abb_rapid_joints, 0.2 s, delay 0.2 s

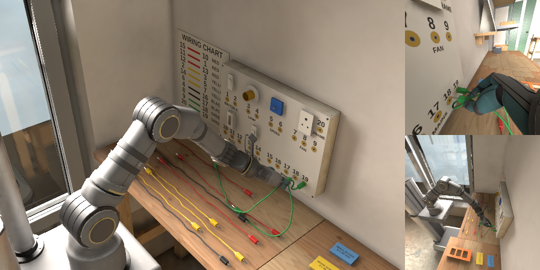R joints -3 42 2 97 83 -43 14, 634 -76 140, 76 -2 -65, -3 -100 0, 0, tips 13 30 104, 14 49 106, 6 37 53. Torso joints 574. Base. Camera -183 -690 993, 52 64 -57, 77 -63 0
MoveAbsJ [-3.0,42.1,1.7,97.5,82.7,-42.6,13.7], vmax, fine, tool0;
g_MoveTo 0.1;
Set_thumb [13.0,30.5,104.5];
Set_index [13.6,49.0,105.5];
Set_middle [5.6,37.4,53.3];
Set_torso [574.1];
Set_base [0.0,0.0,0.0];

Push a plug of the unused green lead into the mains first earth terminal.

MoveAbsJ [-3.3,43.8,1.7,96.6,82.2,-42.8,14.8], vmax, fine, tool0;
g_MoveTo 0.0;
Set_thumb [15.0,52.0,95.4];
Set_index [17.2,28.0,95.6];
Set_middle [5.5,37.3,53.5];
Set_base [0.0,-0.1,0.0];
